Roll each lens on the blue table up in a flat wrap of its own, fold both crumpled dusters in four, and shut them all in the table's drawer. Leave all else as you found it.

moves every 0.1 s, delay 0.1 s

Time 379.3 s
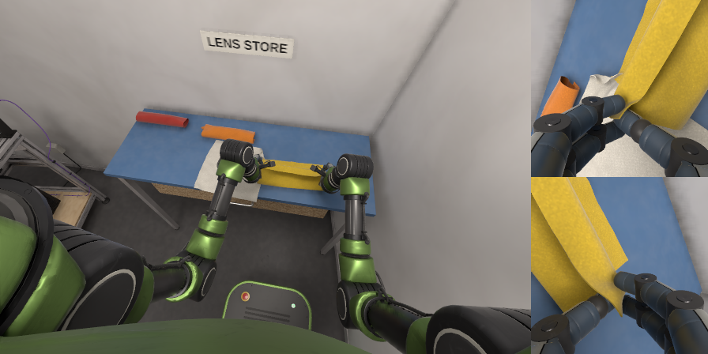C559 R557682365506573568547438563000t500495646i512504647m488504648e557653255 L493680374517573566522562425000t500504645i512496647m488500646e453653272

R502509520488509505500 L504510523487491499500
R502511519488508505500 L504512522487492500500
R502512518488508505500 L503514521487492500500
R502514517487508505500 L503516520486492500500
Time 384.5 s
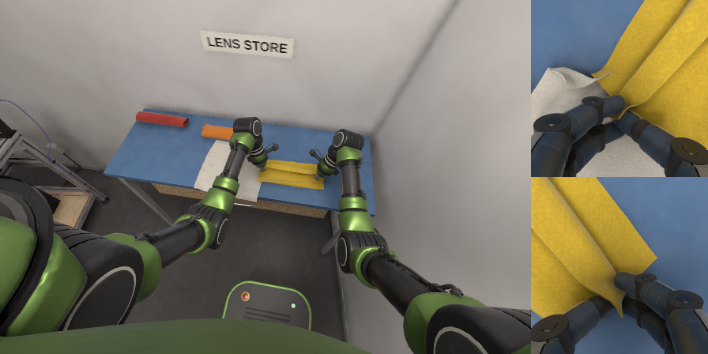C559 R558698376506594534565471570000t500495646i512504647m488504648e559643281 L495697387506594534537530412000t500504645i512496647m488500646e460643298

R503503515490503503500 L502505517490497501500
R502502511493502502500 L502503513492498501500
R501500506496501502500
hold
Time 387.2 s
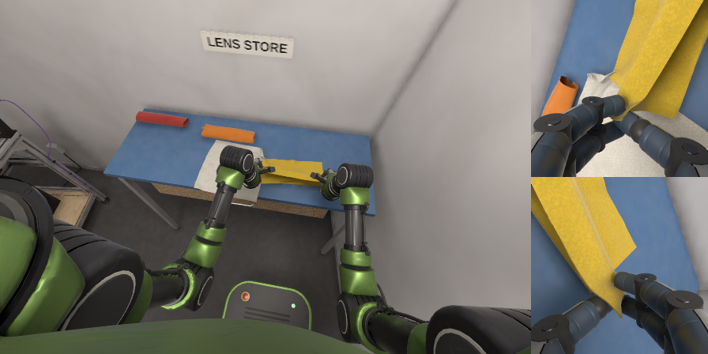C559 R557682358506569572542432560000t500495646i512504647m488504648e556655245 L493681368519569570519568429000t500504645i512496646m488500646e450655264

R497506464510493495500 L497507466511507501500
R498509466509494496500 L497511468510506501500
R498510471507496496500 L498511473508505501500
R499508478505497497500 L498510480506503501500
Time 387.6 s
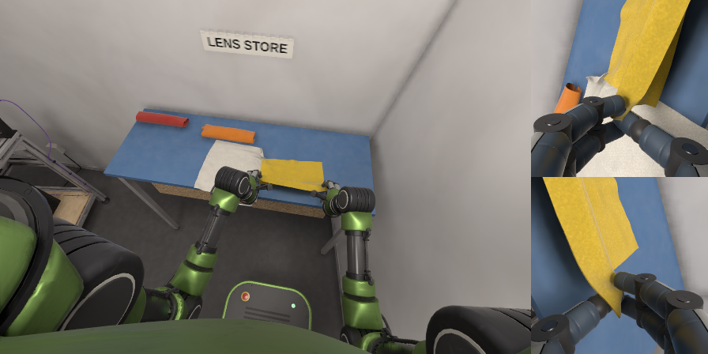C559 R556683348504560580533424556000t500495646i512504647m488504648e556655228 L492682358524560577512576437000t500504645i512496646m488500646e445655249

R499505487 L499506488
R499503494502499499500 L499504494
hold
R500500499
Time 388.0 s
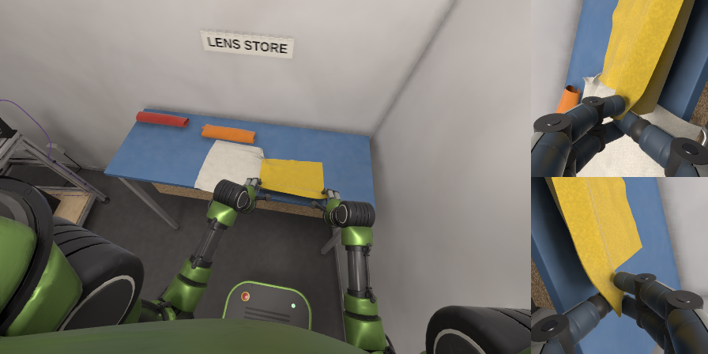C559 R556686343503556583530421553000t500495646i512504647m488504648e555654221 L492684354525556579509580440000t500504645i512496646m488500646e442654243

hold
hold
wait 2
R500499502499500501500 L500498501499499500500
R501498506498501501500 L500498503498498499500
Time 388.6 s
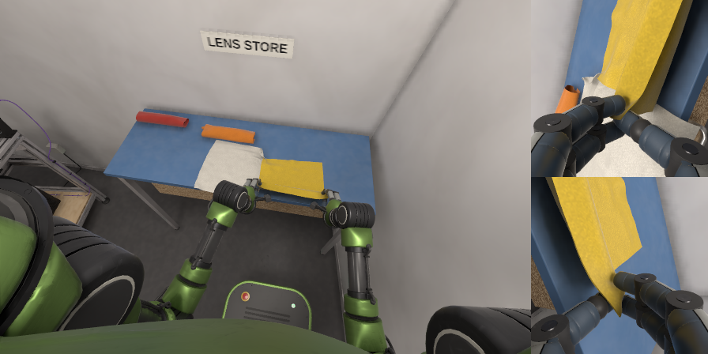C559 R556686342503556583530420553000t500495646i512504647m488504648e555654220 L492685353525556579509580440000t500504645i512496646m488500646e441654242

R502497512496501502500 L501497506497497499500
R502497517495501502500 L502497508495496499500
R503498520493502502500 L502497511494495500500
R503498521493502502500 L502497513493494500500
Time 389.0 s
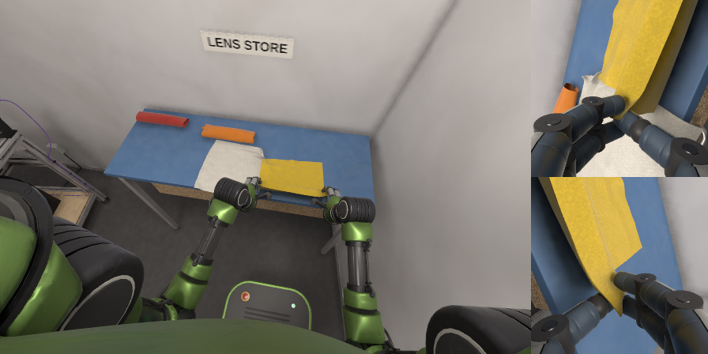C559 R556685345503558581531422555000t500495646i512504647m488504648e555655225 L492684355524558578512578438000t500504645i512496646m488500646e443654245

R503497522493502502500 L502497514493494499500
R503497521493502503500 L503497515493494499500
R503497521493503503500 L503498515493494499500
R502498521492504503500 L503499516493494499500
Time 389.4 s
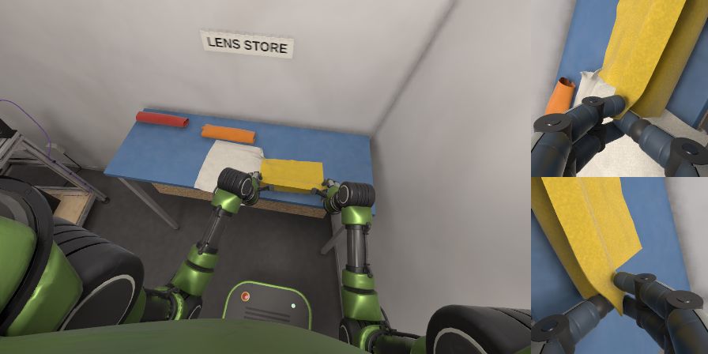C559 R557685352503564576534428560000t500495646i512504647m488504648e556655235 L492684359519564575516573434000t500504645i512496646m488500646e446655252

R502499522492507503500 L502499518493493498500
R502500522491509504500 L502499519493493498500
R501500522491510504500 L502499521492493497500
R501501521491511504500 L502500521492493497500
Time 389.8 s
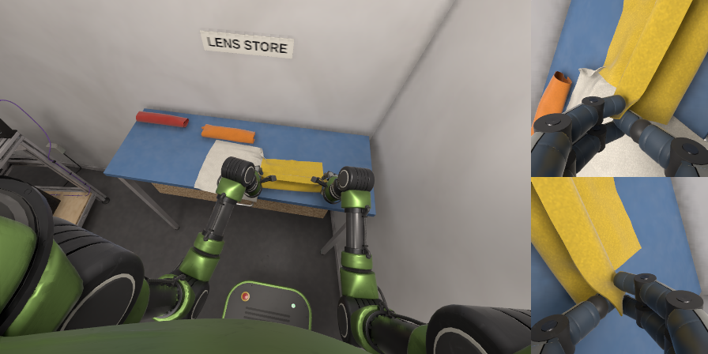C559 R558685359505571570541434563000t500495646i512504647m488504648e557655247 L493684364515569571522568430000t500504645i512496646m488500646e449655260

R501501520491510504500 L502501521491493497500
R501502520490510504500 L502502521491493498500
R501504520489508504500 L502504521490494499500
R501506520489506504500 L502506520489495499500
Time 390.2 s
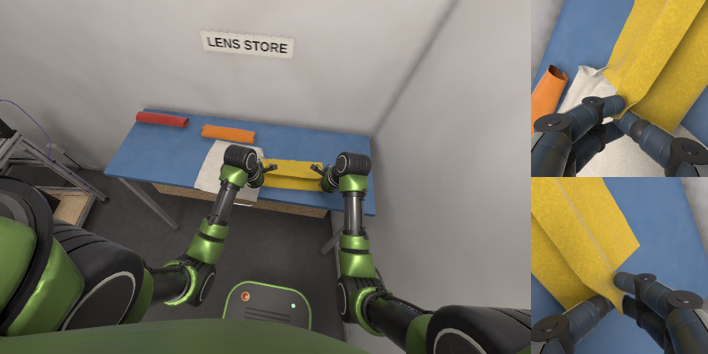C559 R558686365509578562550442564000t500495646i512504647m488504648e557653258 L494684371512575565529560426000t500504645i512496646m488500646e453654269

R501508518489504504500 L502508519488496500500
R502509517489503504500 L501509517488497500500
R502509513491503503500 L501509514490498500500
R501507509493502502500 L500507510493498500500
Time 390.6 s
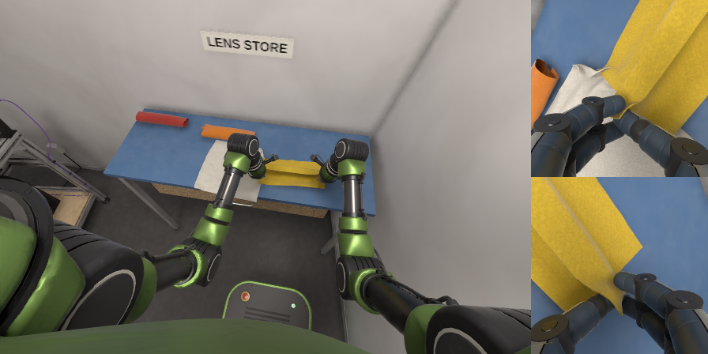C559 R559688371509585552556453568000t500495646i512504647m488504648e558649269 L495687377510582556533551420000t500504645i512496646m488500646e456651279

hold
R500501502 L500501502498499500500
L500500500
hold
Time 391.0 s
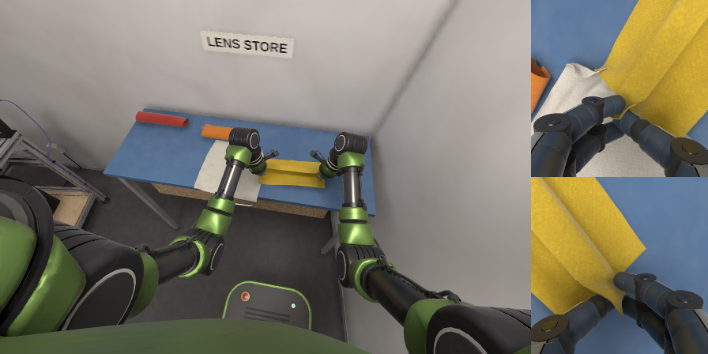C559 R559690373508588547558458569000t500495646i512504647m488504648e559647274 L495689379509586551535546418000t500504645i512496646m488500646e457650284

hold
R500499499
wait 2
R500501501498500501500 L500501501499500500500
R500504503496501501500 L500504503497500500500
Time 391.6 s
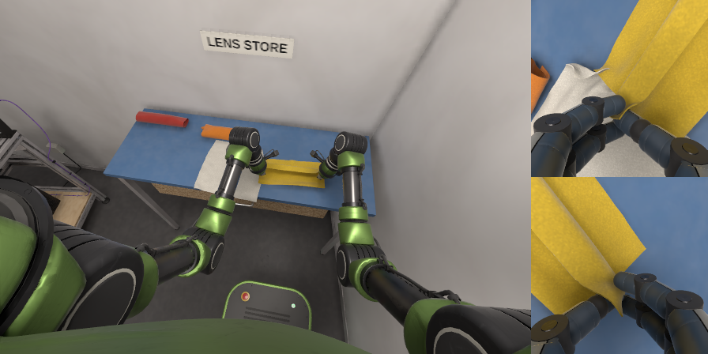C559 R559690373508588546558458570000t500495646i512504647m488504648e559647274 L495689379509586551535545418000t500504645i512496646m488500646e457650285

R500508508493501502500 L500508508493499501500
R500511511491501502500 L500512511491499501500
R500512514490501503500 L501513515489499501500
R500512515489501503500 L501513516488499501500
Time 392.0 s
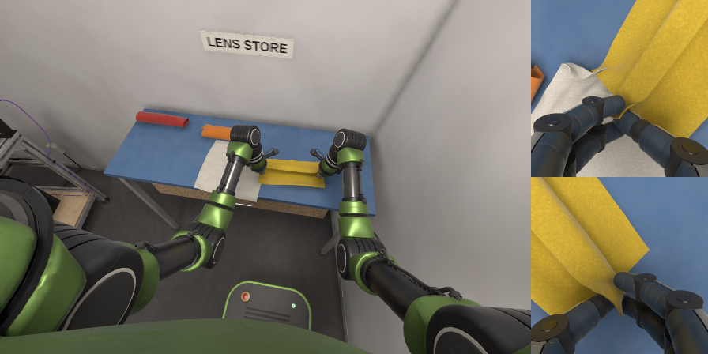C559 R559692375507591541559463571000t500495646i512504647m488504648e559645279 L495691382508588546535541416000t500504645i512496646m488500646e458648289

R500511515489502503500 L501511517488498502500
R501509515489502502500 L501510517488498502500
R501508515489502502500 L502510518488498502500
R501507516490501502500 L502509519488499501500
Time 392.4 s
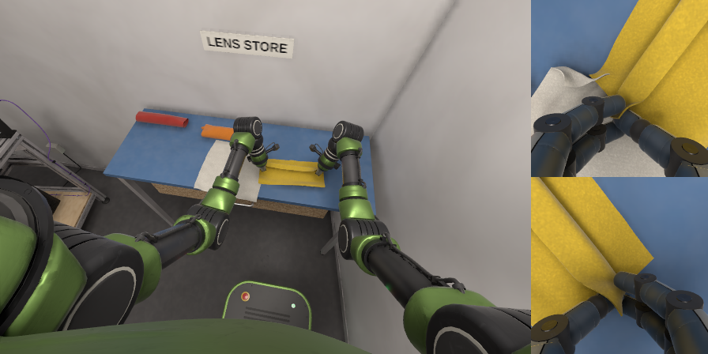C559 R559697380505595530562473574000t500495646i512504647m488504648e560638289 L495696386506594535536531412000t500503645i512496647m488499646e461642299

R501507517490501502500 L502508519488499501500
R501505516492501502500 L502506519490498501500
R501503513494502502500 L501504516492498501500
R501501509496502501500 L501502512494498501500
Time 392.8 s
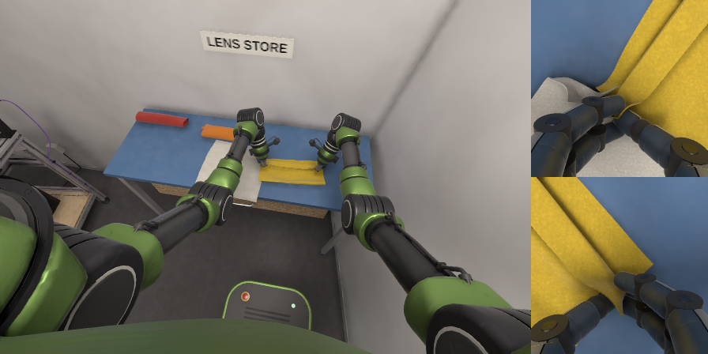C559 R559699385503598519563483576000t500495646i512504647m488504648e561627302 L496699392504597522536519409000t500503644i512496647m488499646e464633312

hold
hold
hold
hold
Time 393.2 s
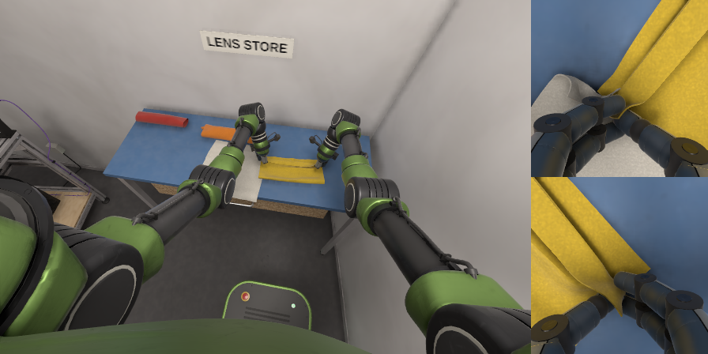C559 R560700387503599516564486575000t500495646i512504647m488504648e562621307 L496700395503598517538515409000t500503644i512496647m488499646e465627319

hold
hold
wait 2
R500498497
hold
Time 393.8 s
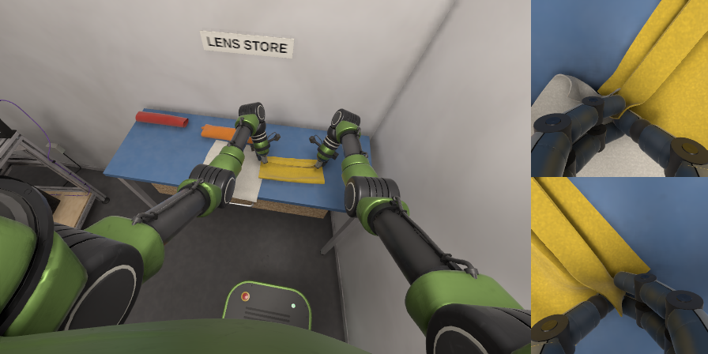C559 R560700387503599516564486575000t500495646i512504647m488504648e562621308 L496700395503598517538515409000t500503644i512496647m488499646e465626319

hold
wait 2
R500499499t500517491i500487493m500486493 L499499499t500486493i500512494m500510495
R501499500t500509495i500493496m500493496 L499499500t500494497i500506497m500503498
R502499502t500495499i500505499m500505499 Lt500505500i500496499m500493500
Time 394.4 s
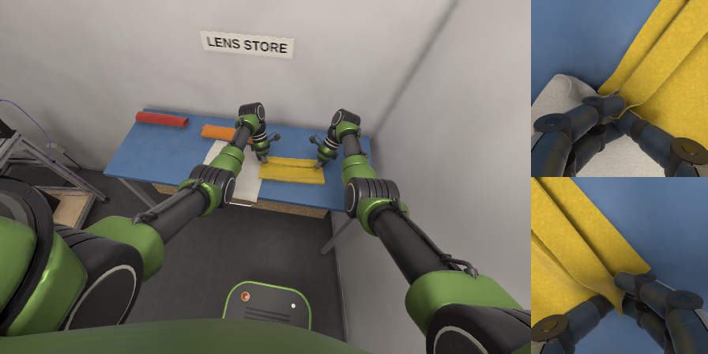C559 R560700387503599516564486575000t500495646i512504647m488504648e562621307 L496700395503598517538515409000t500503645i512496647m488499646e465627319

R503499502t500497500i500502499m500503499 L499498501t500505501i500496500m500494500
R503499502t500489500i500511499m500511499 Lt500511501i500491500m500491500
R503498502t500494501i500506500m500506500 L499498501m500494501
R502498502t500491500i500509500m500509500 Li500494500m500494500
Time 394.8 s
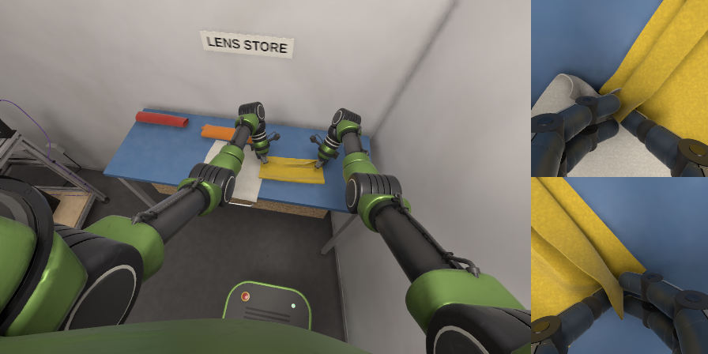C559 R561700388503599516564486575004t500489645i512510646m488510646e563619309 L496700396503598517538515409003t500511645i512490646m488492646e465626320

R502498501t500496500i500504500m500504500 L499499500t500504500i500496500m500495500
R502498501t500494500i500506500m500506500 L498499500t500502500m500496500
R503498502 L498499500t500502500i500498500m500496500
R503498502t500495500i500505500m500505500 L498499500
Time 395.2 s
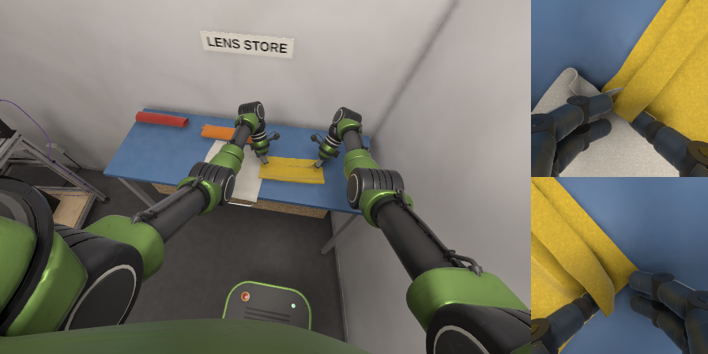C559 R561700390503599516564486575018t500482646i512517646m488517646e563616311 L496700396503598517538515409013t500516645i512486646m488486646e465625320

R503498501 L499499500
hold
hold
hold
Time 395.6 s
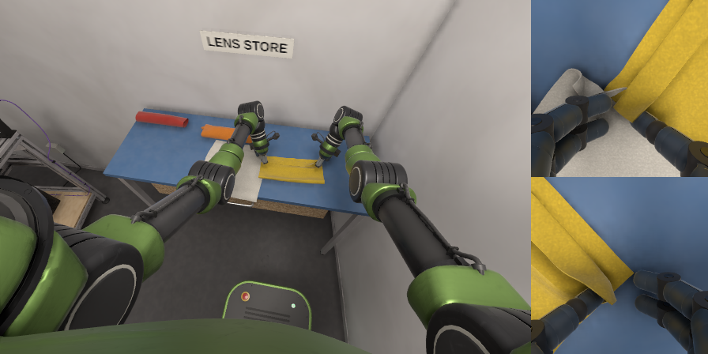C559 R562700391503599516564486575025t500478646i512521646m488520646e564613313 L495700397503598517538515409015t500517645i512485646m488484646e465625321

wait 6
R499497498502498500500 L500497500502502500500t500501500i500499500
R499496499504497499500 L501495501505504500500t500502500i500498500m500499500
R498495500508494497500 L502492502509507500500
R497494501510493496500 L503490503513508500500t500502500i500497500m500498500
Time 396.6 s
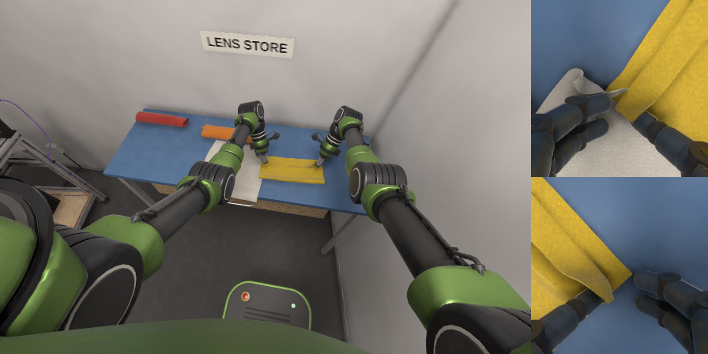C559 R562699391503598517563485576026t500478646i512521646m488521646e564614312 L496699397503598519537516408017t500518645i512484646m488484646e465625320

R497494503512491495500 L505489506515510500500i500498500
R497494505513491495500 L505491508516510501500t500502500i500498500m500498500
R497496506512491495500 L506493510514510501500t500501500
R497497507511492495500 L506496511513509502500t500501500i500498500m500498500
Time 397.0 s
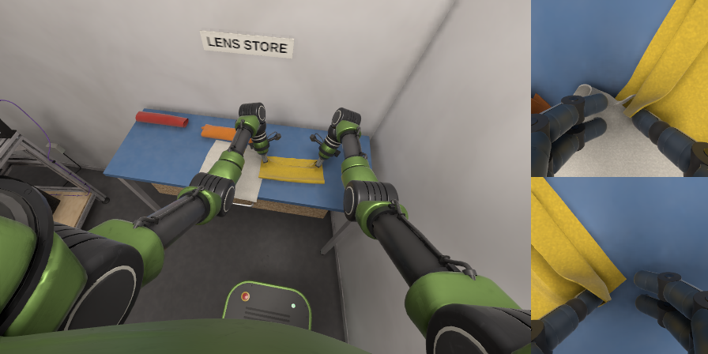C559 R562698393505596529556473579026t500478646i512521646m488521646e562624305 L497696400506595532528529409021t500520645i512482646m488482646e465631315

R497498508510493495500 L506497512511509502500t500501500i500499500
R497498509510493495500m500501500 L506498512511508502500t500502500i500498500m500498500
R497499509509493495500 L506498512510508502500
R497499509507493496500t500499500i500501500 L506500512508507502500m500498500
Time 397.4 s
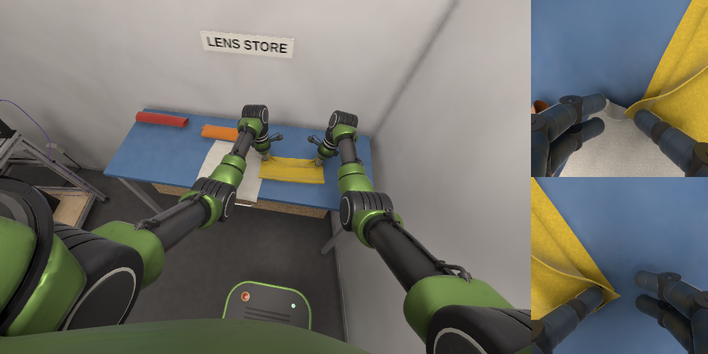C559 R561697396507591540548462579026t500478646i512521646m488521646e560628301 L499696404507590543518541411024t500521646i512480646m488480646e466632313

R497499510506493496500 L506501511507507503500t500501500i500499500
R497500510505493496500 L507502511506507503500i500499500
R497501510504494496500 L506503509505506503500
R498500507503496497500 L505502507504504502500
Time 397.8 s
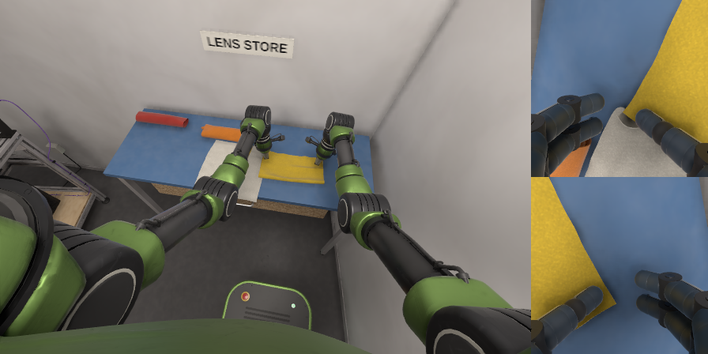C559 R560697399508588547540454580027t500477646i512522646m488521646e559628301 L501696408509586550510549413027t500523646i512479646m488478646e467632313

R499500504
R499499501501499499500
hold
hold
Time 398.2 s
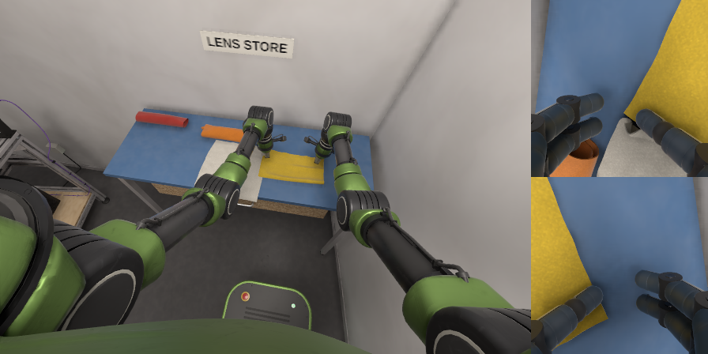C559 R560698401508587549536451580027t500477646i512522646m488521646e558627302 L502697410509585552506552415027t500523646i512478646m488478646e468631314

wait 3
R500500499
hold
R501500499
hold
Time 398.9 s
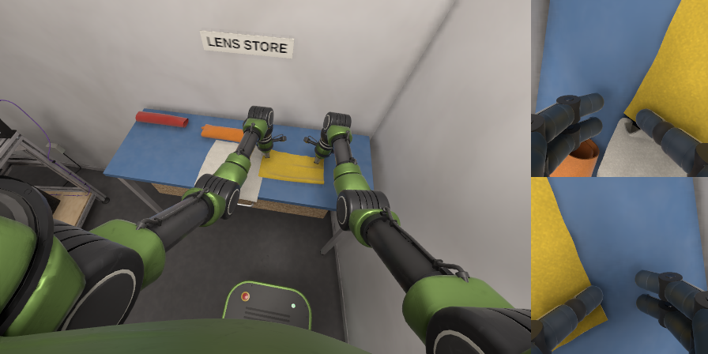C559 R559698402508587549536451580027t500477646i512522646m488521646e558627302 L502697410509585552506552415027t500523646i512478646m488478646e468631314

hold
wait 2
L502499499500501500500
L504499500t500499500
L508499500499501501500t500496499i500503500m500502500
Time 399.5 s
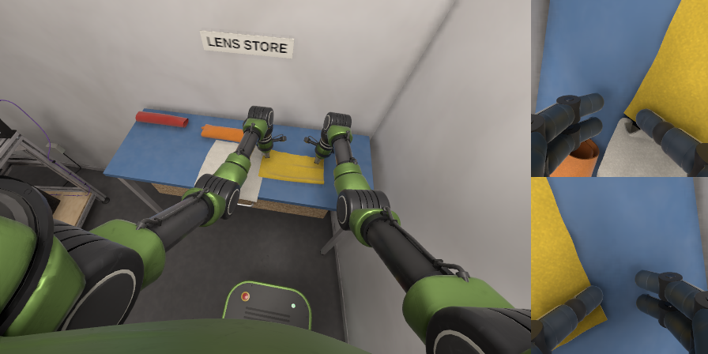C559 R560698402508587549536451580027t500477646i512522646m488521646e558627302 L502697410509585552506552415027t500523646i512478646m488478646e468631314

L510500501498501501500t500497500m500503500
L512500502498501501500t500495498i500504499m500503499
L512502502497502501500t500499500i500502500m500502500
L513502502497502501500t500496499i500503499m500502499
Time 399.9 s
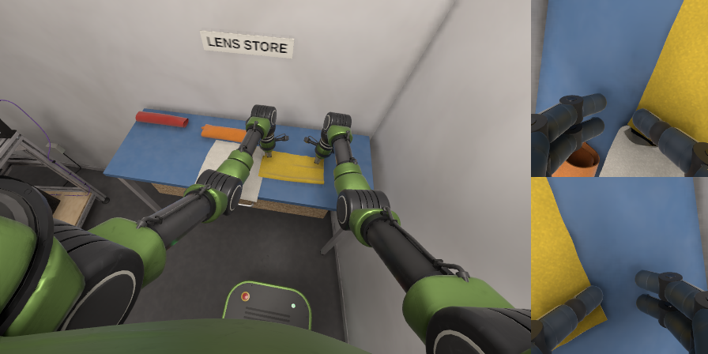C559 R560698402508587549536451580027t500477646i512522646m488521646e558627302 L505697410509586551505550414022t500520645i512481646m488480646e470628316

L512504501497502502500t500501501i500500501m500501501
L511505501t500497499i500503499m500502499
L509507500t500502501i500499501m500500501
L506507499
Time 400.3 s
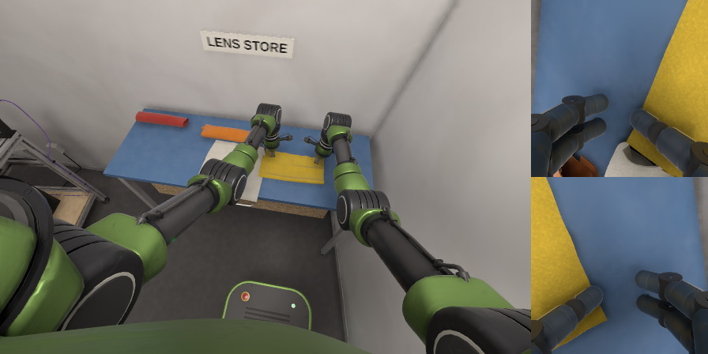C559 R560698402508587549536451580027t500477646i512522646m488521646e558627302 L509699411508587548502548412018t500518645i512482646m488482646e473622321

L504505499
hold
hold
hold
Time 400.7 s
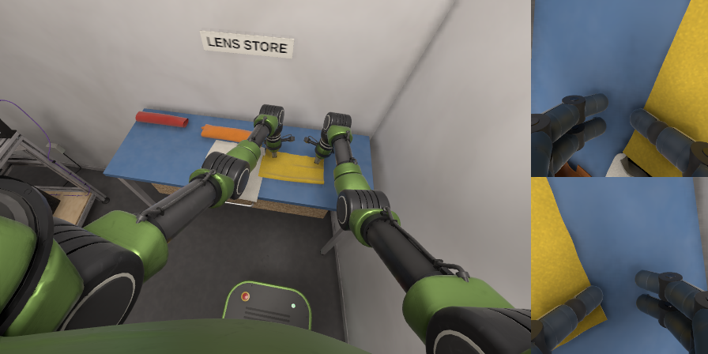C559 R560698402508587549536451580027t500477646i512522646m488521646e558627303 L511700412508587548502548412019t500517645i512482647m488482647e475619323

hold
L499501497t500503501
L499501495
L498500493
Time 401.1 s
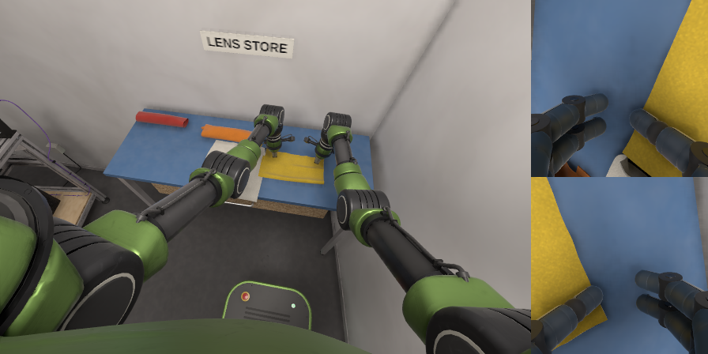C559 R560698402508587549536451580027t500477646i512522646m488521646e558627303 L511701412508587548502548412018t500517645i512482647m488482647e475619323

L498500491t500504502
L497500490t500505502
L497501489
L497501489t500505502
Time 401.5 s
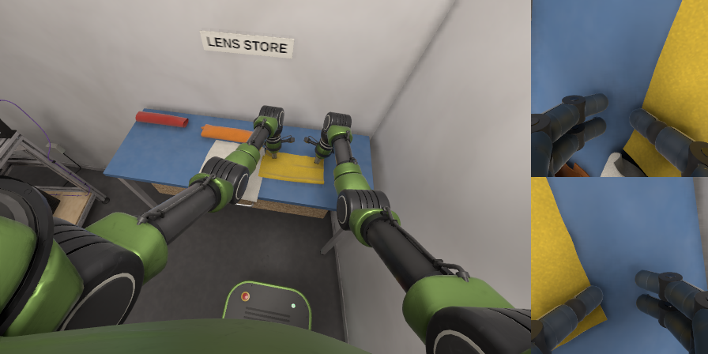C559 R560698402508587549536451580027t500477646i512522646m488521646e558627302 L510700410508587548502548412018t500517645i512482647m488482647e474622321

L498501490t500505501
L498501490t500506501
L498501490
L498501491
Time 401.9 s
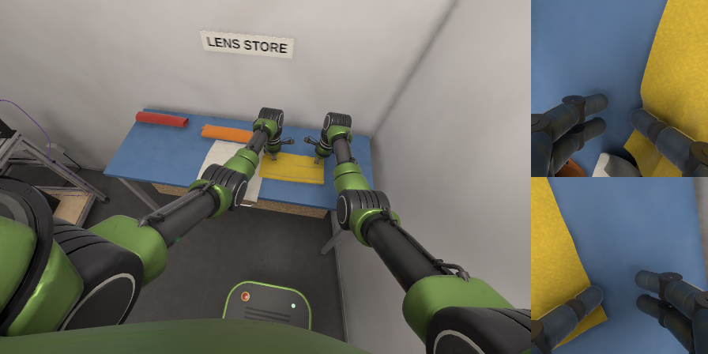C559 R560698402508587549536451580027t500477646i512522646m488521646e558627303 L510700408508587548502548412019t500518645i512482647m488482647e473625318

L498501493t500506502
hold
hold
L499502497
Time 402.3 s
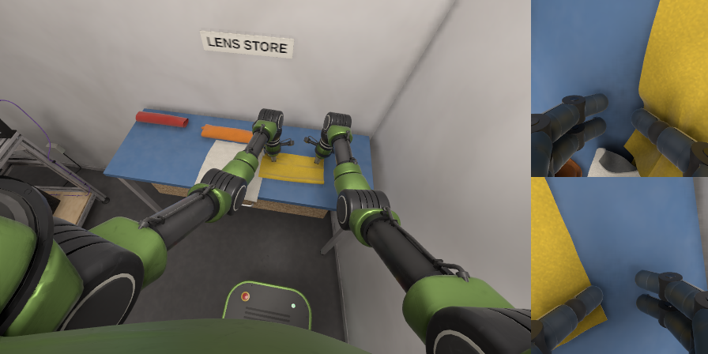C559 R560698402508587549536451580027t500477646i512522646m488521646e558627303 L510700406508587548502548412020t500519645i512482647m488482647e472628316

L499502497
hold
Lt500506502
R499498499 L499501497t500507502
R499493499501498499500 L499495497501501500500
R499487499503496497500i500501500m500501500 L499488497502502501500t500509502i500498500m500498500
R499481496505493494500 L498479497505505502500t500509501
R499478492507490491500t500499500i500502500m500502500 L497473495509508504500t500508500i500497500m500497500
